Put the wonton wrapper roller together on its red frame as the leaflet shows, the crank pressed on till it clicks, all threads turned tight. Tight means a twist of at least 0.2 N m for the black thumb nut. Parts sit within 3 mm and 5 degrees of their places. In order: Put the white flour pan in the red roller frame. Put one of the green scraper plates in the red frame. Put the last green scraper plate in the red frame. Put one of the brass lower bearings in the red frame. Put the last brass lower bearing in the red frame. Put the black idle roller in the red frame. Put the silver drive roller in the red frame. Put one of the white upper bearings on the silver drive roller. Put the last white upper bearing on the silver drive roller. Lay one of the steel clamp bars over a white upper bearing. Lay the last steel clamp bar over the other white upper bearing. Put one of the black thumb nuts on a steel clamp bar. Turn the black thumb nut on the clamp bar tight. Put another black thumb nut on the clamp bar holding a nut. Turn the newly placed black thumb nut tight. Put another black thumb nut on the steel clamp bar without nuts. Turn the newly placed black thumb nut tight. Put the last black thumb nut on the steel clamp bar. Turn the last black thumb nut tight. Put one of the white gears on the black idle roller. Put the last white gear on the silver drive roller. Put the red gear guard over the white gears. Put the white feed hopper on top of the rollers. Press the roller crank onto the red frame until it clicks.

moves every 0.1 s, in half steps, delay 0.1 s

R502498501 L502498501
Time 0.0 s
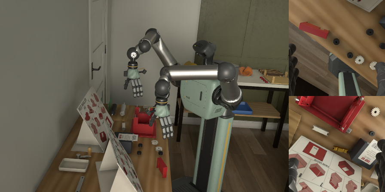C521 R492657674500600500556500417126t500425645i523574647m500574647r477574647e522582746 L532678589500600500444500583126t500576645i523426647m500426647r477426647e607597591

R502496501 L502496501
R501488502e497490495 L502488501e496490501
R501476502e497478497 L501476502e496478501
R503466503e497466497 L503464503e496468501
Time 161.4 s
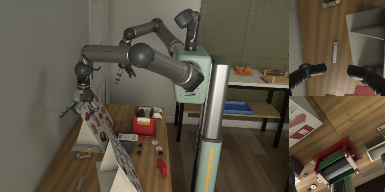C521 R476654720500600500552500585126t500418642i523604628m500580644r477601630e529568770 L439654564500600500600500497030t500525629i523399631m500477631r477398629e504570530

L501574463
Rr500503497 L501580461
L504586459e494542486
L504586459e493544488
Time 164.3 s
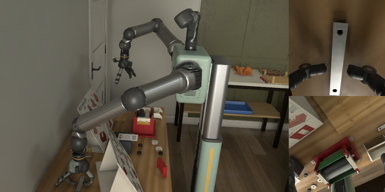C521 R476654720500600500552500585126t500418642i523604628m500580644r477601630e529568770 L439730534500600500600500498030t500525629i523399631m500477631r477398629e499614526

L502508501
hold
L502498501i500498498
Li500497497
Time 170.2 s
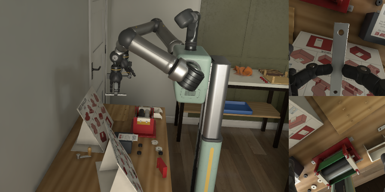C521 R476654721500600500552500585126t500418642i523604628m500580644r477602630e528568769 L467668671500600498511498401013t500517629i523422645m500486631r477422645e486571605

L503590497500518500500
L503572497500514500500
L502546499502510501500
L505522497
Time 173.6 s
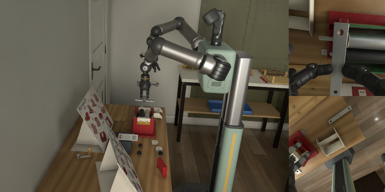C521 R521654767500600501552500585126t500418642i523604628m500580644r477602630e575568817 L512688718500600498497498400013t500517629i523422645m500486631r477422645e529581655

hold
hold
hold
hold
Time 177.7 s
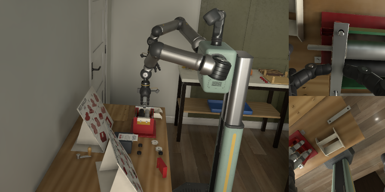C521 R522654768500600500552500585126t500418642i523604628m500580644r477602630e575568817 L513700715501600495497495400018t500519629i523422645m500483631r477422645e528589656

Li500481489r500484490
Li500482488r500484489
Li500488491r500487491
Li500492494r500492494
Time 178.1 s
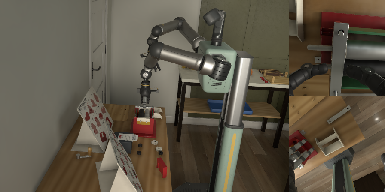C521 R522654768500600500552500585126t500418642i523604628m500580644r477602630e575568817 L513700715501600495497495400027t500523629i523404635m500479631r477406635e528589656

L501492498i500495496r500494496
L501480498
L502468499i500499499
L503462497r500499499
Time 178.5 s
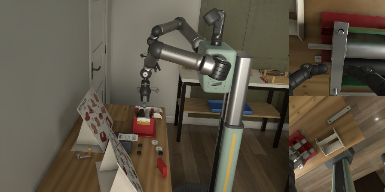C521 R522654768500600500552500585126t500418642i523604628m500580644r477602630e575568817 L513697715501600495497495400028t500524629i523398630m500479631r477398630e528587655

L503470497e504480499
L501486496e505488506
hold
L502498499
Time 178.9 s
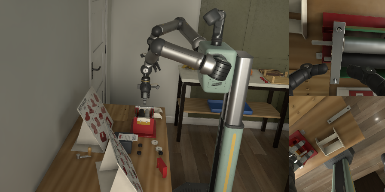C521 R522654768500600500552500585126t500418642i523604628m500580644r477602630e575568817 L513692715501600495497495400028t500524629i523398629m500479631r477398629e529583655

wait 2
Ri500501499r500503497
Rt500501500m500499501
Rt500503501i500499500m500497501r500502498
Rt500505502m500495502
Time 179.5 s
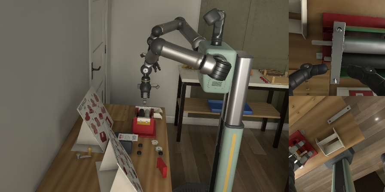C521 R522654768500600500552500585126t500419643i523603628m500580644r477602629e575568817 L513692715501600495497495400028t500524629i523398629m500479631r477398629e529583655

Rt500505502m500495502r500501499
Ri500502498m500496502
Ri500502498
hold
hold
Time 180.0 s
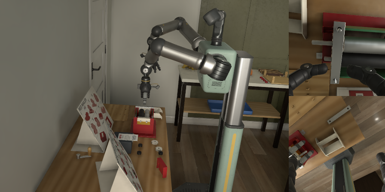C521 R522654768500600500552500585126t500424644i523598633m500574647r477602630e575568817 L513692715501600495497495400028t500524629i523398629m500479631r477398629e529583655

R497528503500514500500t500503501i500504496m500498500r500501499
R491562510500528500500t500506501m500495500
R485584514500538500500t500509501m500492500
R482596518500544500500t500511500m500490500
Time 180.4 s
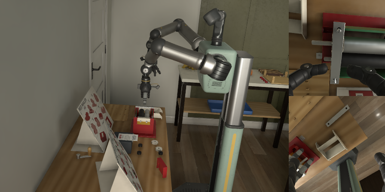C521 R519666770500600500567500574121t500429646i523598633m500568647r477601630e571574818 L513692715501600495497495400028t500524629i523398629m500479631r477398629e529583655

R482602518500546500500t500510499m500490499e471544500
R483600516501544502500t500508499m500490499e471552500
R483600516501546502500t500506500m500490500e472566502
R483600516499546502500t500506500m500489500e475574501
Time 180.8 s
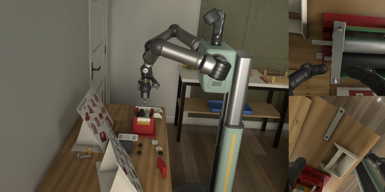C521 R515689774500600500589499546098t500440645i523598633m500555646r477601630e565586818 L513692715501600495497495400028t500524629i523398629m500479631r477398629e529583655

R482600518499546502500t500507500m500489500e478570497
R482600518499546502500t500508500m500488496e479572494
R483600516501544502500t500508499m500489491e480572492
R486598512502542501500t500508499m500489487e477566485 Le501500504
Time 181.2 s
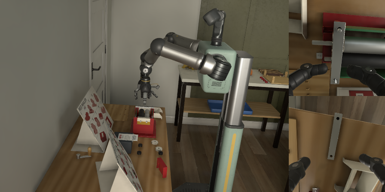C521 R510712779500600500599500513075t500447645i523598633m500540643r477601630e560601817 L513692715501600495497495400028t500524629i523398629m500479631r477398629e529583655

R492580506500532500500t500508498m500490488e480552483
R499560502499520502500t500509494m500490492e485536487
R500530500t500510492m500490497
R502508499t500510488m500497499
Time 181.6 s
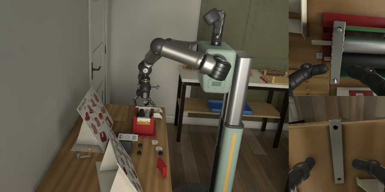C521 R509726780500600500600500497052t500458641i523598633m500528631r477601630e558609815 L513692715501600495497495400028t500524629i523398629m500479631r477398629e529583655

Rt500510489m500496500
Rt500509492m500497500
Rt500508496
Rt500507499
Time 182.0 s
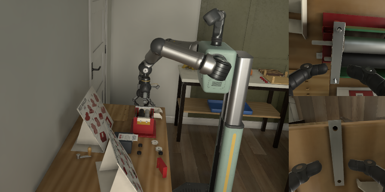C521 R509726780500600500600500497036t500470629i523598633m500524631r477601630e558609815 L513692715501600495497495400028t500524629i523398629m500479631r477398629e529583655

Rt500496503i500504496m500496499r500501499
Rt500503501i500502498m500499500r500502498
Rm500501500
Ri500505496
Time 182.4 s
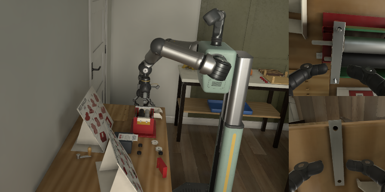C521 R509726780500600500600500497031t500473630i523597634m500522630r477601631e558609815 L513692715501600495497495400028t500524629i523398629m500479631r477398629e529583655

Rt500503499m500501500
hold
R502502499
R502506499i500502498
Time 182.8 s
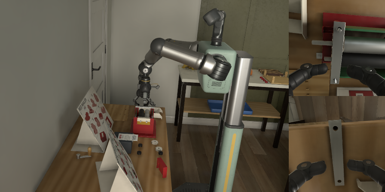C521 R509726780500600500600500497030t500475629i523601630m500523630r477601631e558609815 L513692715501600495497495400028t500524629i523398629m500479631r477398629e529583655

R504508499
R504508499
R502510499i500502498
R503510497
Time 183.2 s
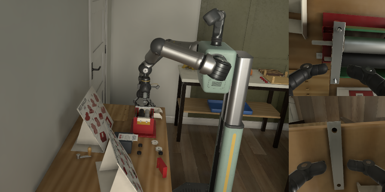C521 R509729780500600500600500497030t500475629i523601631m500523630r477601631e557611814 L513692715501600495497495400028t500524629i523398629m500479631r477398629e529583655

R503510497i500503497
R502506499
hold
hold
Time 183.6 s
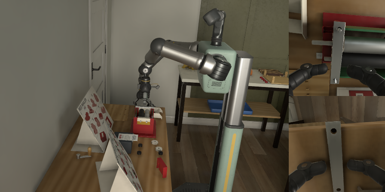C521 R510731780500600500600500497030t500475629i523601631m500523630r477601631e557612814 L513692715501600495497495400028t500524629i523398629m500479631r477398629e529583655

Rt500501500i500502498m500499500r500502498
Rt500505500m500495500
Rt500508500m500492500
Rt500511500m500490500
Rt500500499m500498499r500502498
Rt500502498i500500499m500495497r500499500
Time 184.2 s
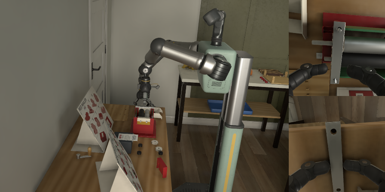C521 R510730780500600500600500497015t500483629i523600632m500515631r477600631e557612814 L513692715501600495497495400028t500524629i523398629m500479631r477398629e529583655

Rt500504496i500497503m500491494r500497503
Rt500506496i500494504m500490494r500494504
Rt500504498i500495504m500494498r500495504
Ri500495503
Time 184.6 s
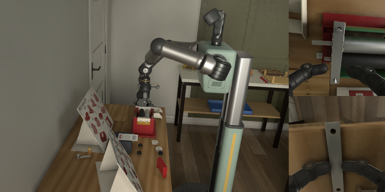C521 R510730780500600500600500497013t500483628i523596635m500514629r477596635e557612814 L513692715501600495497495400028t500524629i523398629m500479631r477398629e529583655

Rt500505498i500494505m500493497r500494504
R501500498i500495503m500492497r500497502
Ri500494504
R501498498t500506498i500495503m500491496r500495503 L502498494
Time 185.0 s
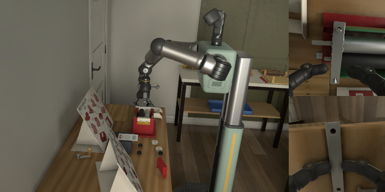C521 R510730780501600500600499497013t500483628i523593637m500514630r477594636e557611814 L513692715501600495497495400028t500524629i523398629m500479631r477398629e529583655

R501472496499504502500i500493504m500490495r500494504 L502488473
R500440492501508502500t500507497i500493504m500489495r500493504 L504478445
R501416477502518501500t500508496i500493504m500488494r500493504 L505468420502500501500
R503404461500530500500i500493504r500494504 L507462406
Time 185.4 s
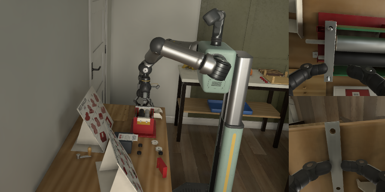C521 R509719778500600500599500489013t500483629i523586641m500513630r477587641e559607816 L513688704501600495497495400028t500524629i523398629m500478631r477398629e528579644

R505404449500534500500t500509495i500493504m500488493r500493504 L507460402502500501500
R503406440502536501500e484460485 L507460400e510464405
R503412436502536501500i500496502r500498501e476460476 L507460402501500498500e518464407
R502418432500536500500r500499500e471456470 L505462401501500498500e524468407
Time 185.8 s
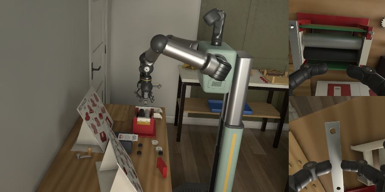C521 R510701768500600501594501467013t500483629i523580644m500513630r477581644e557598814 L514681686500600497497497400028t500524629i523398629m500478631r477398629e530571622

R503436420501534498500e461454457 L507464402e528474408
R503450407500534500500r500498500e451448439 L506460404502500501500e536476409
R505470399500536500500r500498501e446464431 L505460401e542478408
R507486395500536500500e445488427 L505462401e548482412
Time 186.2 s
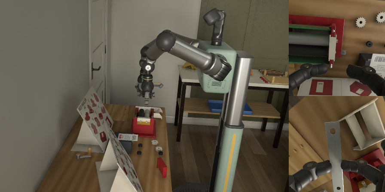C521 R510689750500600501582501443012t500483629i523578645m500513630r477579644e548589803 L515672664500600498497498400028t500524629i523398629m500478631r477398629e538565600

R505494393500536500500e445490419 L506462404500500500500e550488417
R505494395500536500500e449482412 L506460404e556490419
R503494394500536500500e454490411 L506460404502500501500e561494422
R505494395500536500500e460504413 L506462404e561500429
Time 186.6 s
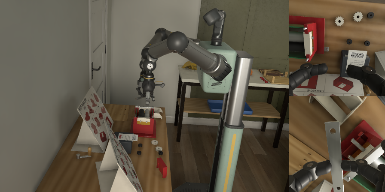C521 R511688726500600502564501423012t500483629i523578645m500513630r477578645e537586784 L516664643500600499496499400028t500524629i523398629m500478631r477398629e551563581

R507494395499536502500e465498408 L505462407e561502437
R504494397499536502500e473488402 L505464414500500500500e556506446
R503494399499536502500e480496402 L504470430e544508459
R504494397500536500500e481508402 L504476447e531506474
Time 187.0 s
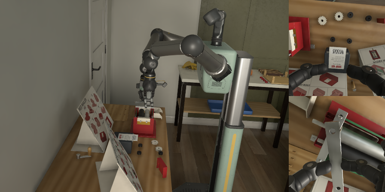C521 R511687702500600502540502408012t500483629i523578645m500513630r477578645e530585763 L517656623500600501496501400028t500524629i523398629m500479631r477398629e565565568

R505494399500534500500e487512404 L502486473e514502489
R506496397499536502500e498498397 L502494494e500498500
R504500403499534502500e503498399
R503506407499532502500e506514406 L503498503500500500500
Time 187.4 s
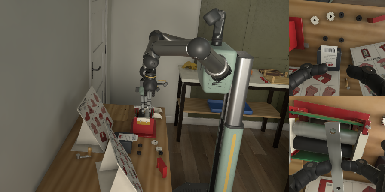C521 R512686679500600503514503401012t500483629i523578645m500513630r477578645e529585741 L517654617500600500496500400028t500524629i523398629m500478631r477398629e567565566

R505522435499526502500e504530432 L503498503
R504536468499516502500e500532465
R502526494498508501500
R501508502
